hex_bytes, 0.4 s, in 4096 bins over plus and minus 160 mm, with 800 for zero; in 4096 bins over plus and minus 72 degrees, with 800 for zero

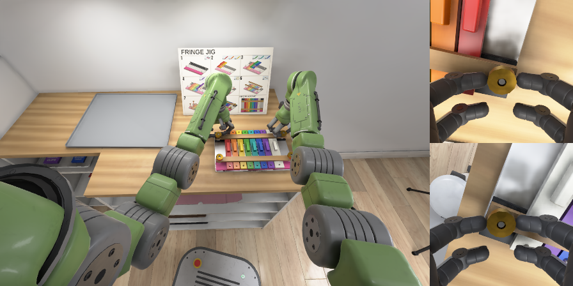R 291 629 523, 0 100 0, -90 0 -43, 27, tips 18 -22 131, 18 22 131, -18 21 130, -18 -22 131. L 11 628 516, 0 100 0, -97 0 -24, 27, tips 19 22 131, 18 -22 130, -18 -21 130, -18 21 130. Base. Camera 665, 0 81 59, 100 0 0

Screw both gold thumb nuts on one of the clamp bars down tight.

8558B47F6802802290C8D8008008008008008008008008008008008008518A68028037FD2B5C81800800800800800800800800800800800800800800800
